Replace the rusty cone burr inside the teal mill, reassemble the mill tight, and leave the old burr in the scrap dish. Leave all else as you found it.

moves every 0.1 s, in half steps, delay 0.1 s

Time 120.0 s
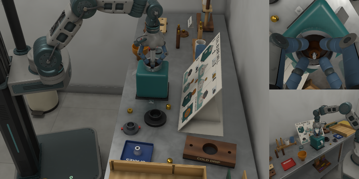C539 R518721568500600500505500600035t500473657i527500658m500527657r473500657e450639551

hold
R498500501500498500500t500511500i489500500m500489500r512500500
Rt500504498i492500496m500493497r507500497
R500500500t500510494i483500490m500483490r516500491
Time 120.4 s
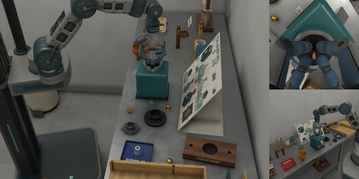C539 R518720569500600500505500600017t500482658i518500659m500519658r482500658e450639551

R500498500t500515490i475500484m500476484r523500485
R500480500t500512493i480500488m500481488r518500489
R500462500i481500489m500481489
R500450500
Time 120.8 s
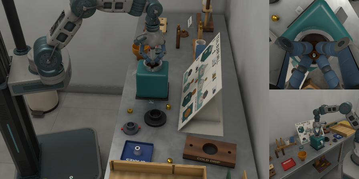C539 R518718569500600500504500600015t500483656i517500657m500517656r483500656e449638551

R499448503t500512493i480500488m500480488r519500489
R501448513500498500500t500514493i477500486m500477487r521500488
R500456529500496500500t500516491i474500483m500475484r524500485
R500474562500492500500t500517491i473500483m500473483r525500484
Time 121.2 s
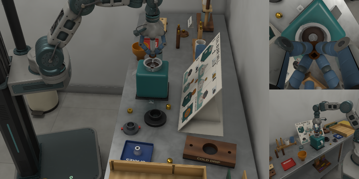C539 R518707570501600500503500600015t500483656i517500657m500517656r483500656e448636551

R500496595499488503500e521510545
R501514616499482503500e525520554
R501526621500480500500e528522560
R499534622502478499500
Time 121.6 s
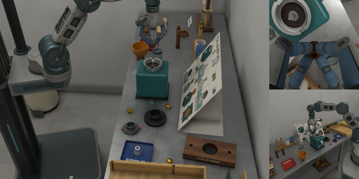C539 R518707591500600500493500600014t500483656i517500657m500517656r483500656e452637560

R499540622502478499500
R501542621500478500500
R500544619500478500500
R499546617500478500500
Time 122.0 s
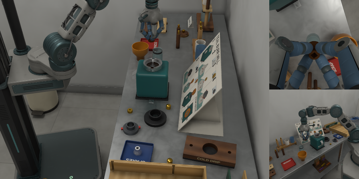C539 R518716617499600500477500597014t500483656i517500657m500517656r483500656e459642575

R499548617502478499500e529544577
R501550616501478497500
R500552615501476497500
R500554615502476499500
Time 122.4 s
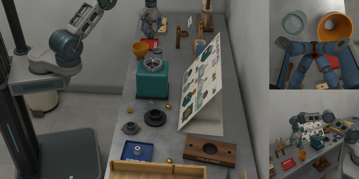C539 R518726642500600499461500592014t500483656i517500657m500517656r483500656e465651592

R499556613502478499500
R500558606502482499500
R498558596500484500500
R500550571499490498500e507550563
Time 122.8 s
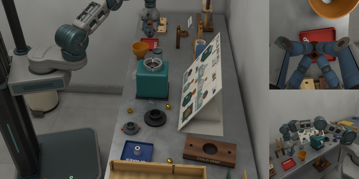C539 R518739666499600500447500585014t500483656i517500657m500517656r483500656e470661611

R500536544501496497500
R501518517
hold
hold
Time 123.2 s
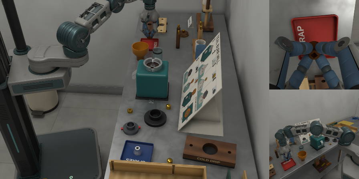C539 R518745674500600500444500583014t500484656i517500657m500517656r483500656e472669621

hold
hold
R502520499
R502542499
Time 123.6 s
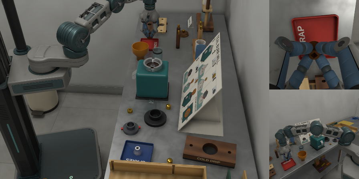C539 R519746674500600500444500583014t500484656i517500657m500517656r483500656e471669620

R499554498
R500554500
R500540500
R500526500
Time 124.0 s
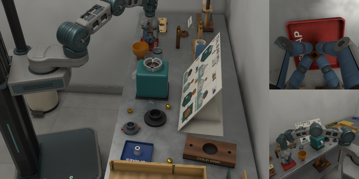C539 R519757674500600500444500583014t500484656i517500657m500517656r483500656e472674621

hold
hold
hold
Rt500512494i479500488m500479488r519500489
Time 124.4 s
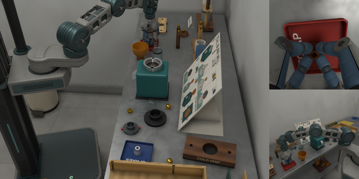C539 R519759674500600500444500583014t500483656i517500657m500517656r483500656e473675622

R499502498500498500500t500504498i493500497m500493497r507500497
Rt500499500i501500500m500501500r499500500
R500498500t500497500i503500500m500503500r497500500
R500480500t500495500i505500500m500505500r495500500
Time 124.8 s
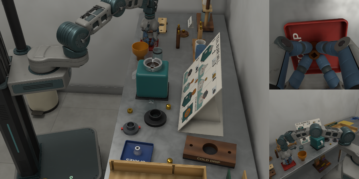C539 R519759674500600500444500583018t500482656i518500657m500519657r481500657e473675622

R499454498500502500500t500482500i519500500m500518500r482500500
R498420486500504500500t500483501e493464479
R497398470500506500500t500488501i513500500r488500501
R496396444500510500500i505500500
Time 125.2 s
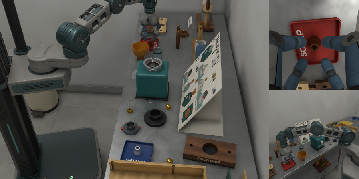C539 R518747672500600500445500584050t500465657i534500657m500534657r466500657e472670619

R493404422498514501500i501500500
R491416405499520503500r499500500
R491428394501522502500
R489440386500524500500e471452408
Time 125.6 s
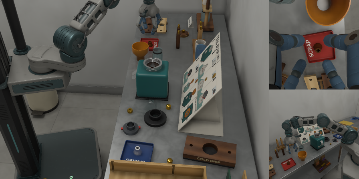C539 R517727655500600500456500590055t500463657i537500657m500537657r464500657e467656606

R488448382498524501500
R488456380499524503500
R490462379499524503500
R489466375499526503500
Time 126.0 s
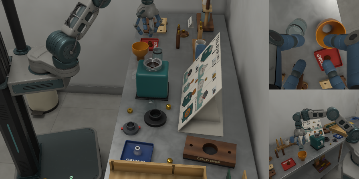C539 R514717630501600500472500596055t500463657i537500657m500537657r463500657e460646586

R489470375498526501500
R489474375500524500500
R489478375501524502500
R488482373499524503500e461482430
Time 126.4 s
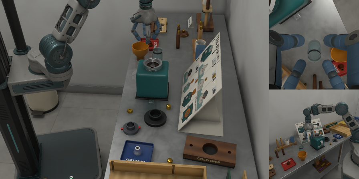C539 R512710603501600501491499600055t500463657i537500657m500537657r463500657e451637568

R488486373498526501500e462488436
R488488373498526501500e463490440
R488492373498524501500
R490496373500524500500
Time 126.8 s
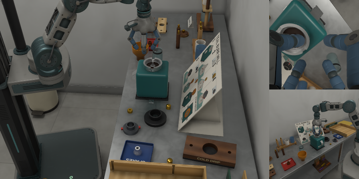C539 R509707576500600500510500600055t500463657i537500657m500537657r463500657e442634553

R490498373500524500500
R488500373500524500500
R489504375498524501500
R489508375498526501500
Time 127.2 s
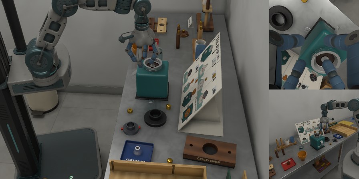C539 R506707548501600501527499596055t500463657i537500657m500537657r463500657e435632542

R490512373500526500500
R490516373500524500500e493518452
R489520375498524501500
R488526378498524501500
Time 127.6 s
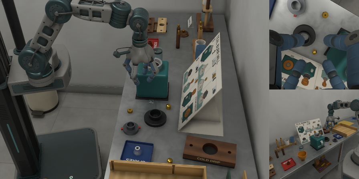C539 R503710521500600501545500589055t500463657i537500657m500537657r463500657e433633532

R490532379500524500500
R488540380499526498500
R490546383497526499500
R491558390497522499500
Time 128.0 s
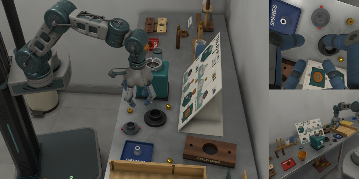C539 R500718495500600501561500579055t500463657i537500657m500537657r463500657e434638521

R492570398500518500500
R492584416500516500500e519550451
R496590438497512499500e515554462
R498578468497506499500e514538478
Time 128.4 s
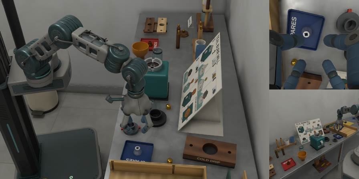C539 R498734474499600501571500570055t500463657i537500657m500537657r463500657e439647510

R501556488e513522490
R502530499e505510497
hold
hold
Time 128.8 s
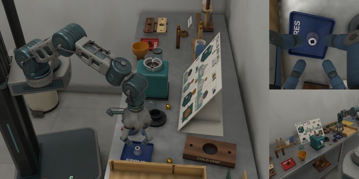C539 R498744471500600500572500569055t500463657i537500657m500537657r463500657e441653506

hold
hold
hold
R501518497t500505500i495500500m500496500r505500500
R503540497
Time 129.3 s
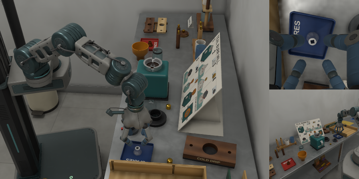C539 R498744471500600500572500569055t500463657i537500657m500537657r463500657e441653506

R502556495500502500500t500505500i495500500
R500558496t500504500i495500500m500496500r505500500
R499546498t500503500
R501530502m500496501
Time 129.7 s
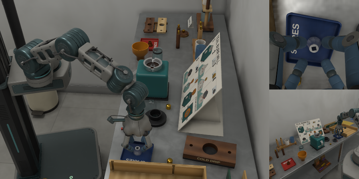C539 R498754470500600500573500569045t500469657i531500657m500533657r469500657e444658504

R501514502t500502499i497500499m500498499r503500499
Rt500507498i490500497m500492497r509500497
Rt500500501i501500500m500499500r500500501
Rt500498501i503500501r498500501
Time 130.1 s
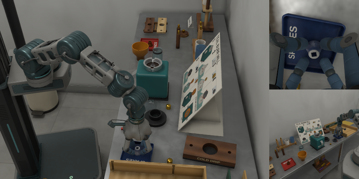C539 R499759470500600500573500569036t500473657i526500657m500528656r473500656e445659504

Rt500503501i498500502m500499502r502500502
Rt500512500i490500501m500490501r511500500
R500500500500498500500t500512500i488500500m500489500r512500500
Rt500506500i494500500m500489500r506500500
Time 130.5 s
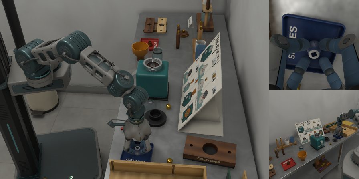C539 R499758470500600500573500569029t500477658i523500658m500525658r477500658e445659504

Rt500499500i497500500m500495500r501500500
Rt500505497i492500496m500494496r508500496
R500498500500498500500t500513493i481500490m500484490r519500490
R500480500t500520489i472500482m500474483r528500482
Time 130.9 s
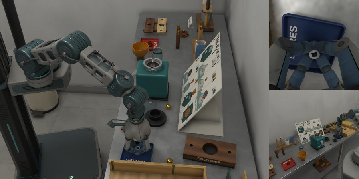C539 R499758470500600500572500570017t500483657i518500658m500518658r482500658e445659504

R501458506500500500500t500520489i471500481m500472483r529500481
R504436529500502500500m500473483e483468521
R512422554500504500500
R516418577500506500500
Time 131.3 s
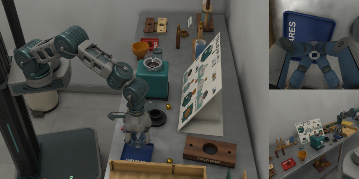C539 R499748474500600500572500569014t500484657i517500657m500518657r484500657e443655506

R519422593500508500500
R520428601501510502500
R519432603501510502500
R520438605501508502500
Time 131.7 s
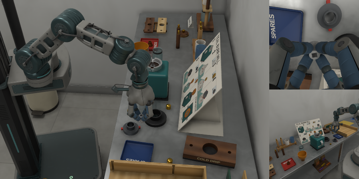C539 R503732494500600500576500565014t500484657i517500657m500518657r484500657e440644517

R521440607500508500500
R522444609502508499500e496482544
R520446610503508501500
R520448610501510502500
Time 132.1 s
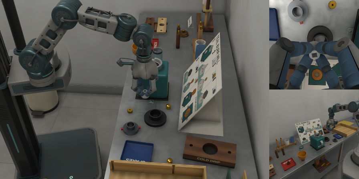C539 R508720517501600500580500560014t500484657i517500657m500518657r484500657e439637528

R523452613500510500500
R523456613500508500500
R522460613503508501500
R522468615503508501500
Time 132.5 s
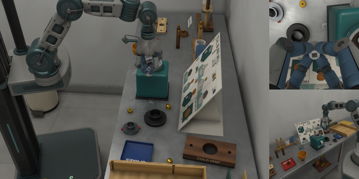C539 R513709541500600499584500554014t500484657i517500657m500517657r484500657e441634538

R522476615500508500500
R520492601500506500500
R515508579500504500500e524514533
R510522546
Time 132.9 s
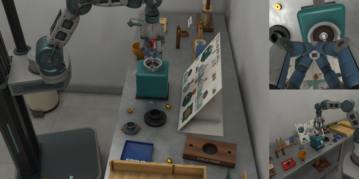C539 R517706564500600499587501549014t500484657i517500657m500517657r484500657e446634548

R502528519
R501520506
hold
hold
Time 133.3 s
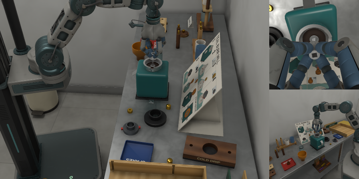C539 R518710569500600500587500549014t500484657i517500657m500517657r484500657e449636551

hold
R499502498t500518490i471499482r529499482
R499506498500502500500i471499482r529499482
R497508499500504500500i471499482r529499482
R497510499i471499482r529499482
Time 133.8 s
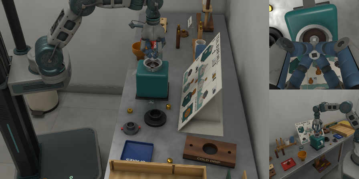C539 R518711568500600500588500548014t500484657i517500657m500517657r484500657e449636551

R500510500i471499482r529499482
R500510500i471499482r529499482
R500510500i471498482r529498482
R500510500i471498481r529498481
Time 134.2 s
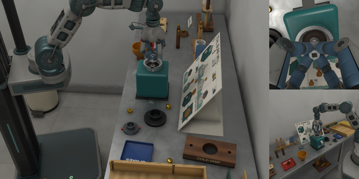C539 R518714568500600500588500547014t500484657i517500657m500517657r484500657e449637551

R500510500i471498481r529498481
R500510500i471498481r529498481
R500510500i471498481r529498481
R500510500i471498481r529498481
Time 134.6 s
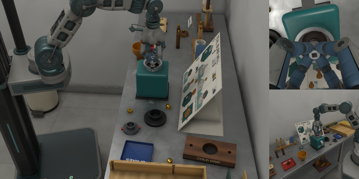C539 R518716568500600500588500547014t500484657i517500657m500517657r484500657e449637551

R500510500i471498481r529498481
R500510500i471498481r529498481
R500510500i471498481r529498481
R500510500i471498481r529498481
